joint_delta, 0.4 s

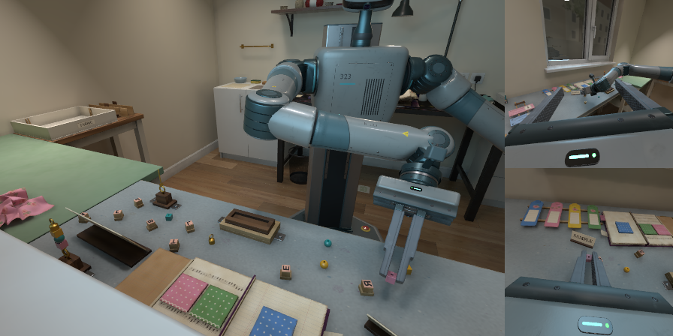R joints 87 14 -97 96 36 -102 -70, 752 -86 833, 69 -40 -60, -50 -87 0, 13. L joints 30 46 17 116 -66 74 -12, 541 301 1091, 42 -91 -7, -88 -42 23, 128. Torso joints 554. Base. Camera 1091 -285 1192, -89 -9 -44, -9 100 -3

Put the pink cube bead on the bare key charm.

R529641510647509494481495 B500500500
